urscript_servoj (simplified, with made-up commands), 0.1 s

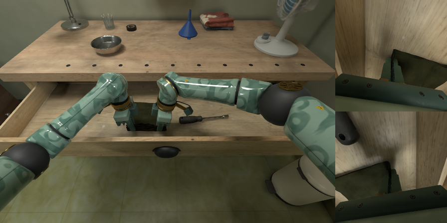R joints 89 6 -99 68 -111 80 128, 530 33 752, -10 21 -97, -99 0 10, 4. L joints 58 22 -47 84 101 -128 -2, 533 145 752, -10 -13 -99, 99 0 -11, 4. Torso joints 232. Base. Head 0 50. Camera 190 0 1261, 64 0 -77, 0 -100 0
right: servoj([1.5540, 0.1079, -1.7242, 1.1818, -1.9293, 1.3989, 2.2368])
right: rq_move(246)
left: servoj([1.0045, 0.3905, -0.8127, 1.4677, 1.7674, -2.2319, -0.0265])
left: rq_move(245)
set_torso([0.232])
set_base([0.000, 0.000, 0.0000])
set_head([0.0007, 0.8729])

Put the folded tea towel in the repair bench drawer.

right: servoj([1.5489, 0.1024, -1.7209, 1.1662, -1.9009, 1.4279, 2.2106])
right: rq_move(255)
left: servoj([1.0173, 0.3925, -0.8300, 1.4490, 1.8254, -2.2582, -0.0012])
left: rq_move(242)
